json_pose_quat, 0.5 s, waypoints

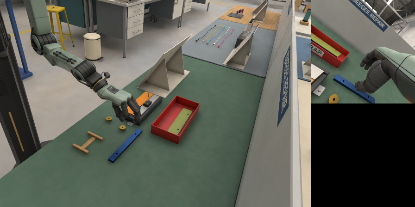R 365 -492 113, 23 -31 -92, 58 -72 38, 54, tips 19 20 149, 31 92 150, 8 92 150, -13 49 80. Base. Camera 118 -1179 712, 38 72 -57, 91 -41 10
{"arm": {"position": [0.365, -0.492, 0.113], "rotation": [0.186, 0.926, 0.322, 0.059], "gripper": 0.054, "thumb": [0.019, 0.020, 0.149], "index": [0.031, 0.092, 0.150], "middle": [0.008, 0.092, 0.150], "ring": [-0.013, 0.049, 0.080]}, "base": [0.000, 0.000, 0.000]}

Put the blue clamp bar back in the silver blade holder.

{"arm": {"position": [0.345, -0.534, 0.067], "rotation": [0.004, 0.946, 0.324, 0.002], "thumb": [0.019, 0.019, 0.149], "middle": [0.008, 0.092, 0.149], "ring": [-0.013, 0.049, 0.079]}, "base": [0.001, 0.000, 0.000]}
